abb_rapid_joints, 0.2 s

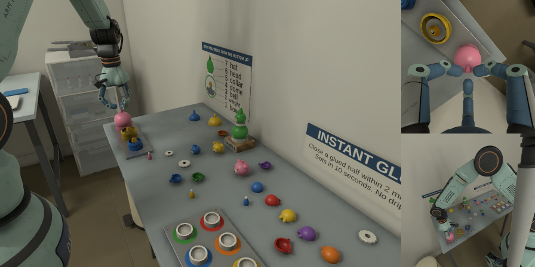R joints -54 30 102 -11 44 -43, 274 404 886, 0 -1 -100, -25 97 -1, 20, tips 0 -18 132, 15 9 132, -15 9 132. Torso joints 239. Base. Camera 145 -501 1239, 38 79 -47, 89 -45 -4
MoveAbsJ [-54.0,29.7,102.1,-11.4,43.7,-42.6], vmax, fine, tool0;
g_MoveTo 19.7;
Set_thumb [0.0,-18.2,132.1];
Set_index [15.4,8.9,132.2];
Set_middle [-15.3,8.9,132.2];
Set_torso [239.3];
Set_base [0.0,0.0,0.0];

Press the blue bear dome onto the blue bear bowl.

MoveAbsJ [-52.9,29.4,100.6,-10.9,45.3,-44.4], vmax, fine, tool0;
g_MoveTo 20.6;
Set_thumb [0.0,-18.6,132.3];
Set_index [15.4,9.6,132.4];
Set_middle [-15.7,9.2,132.3];
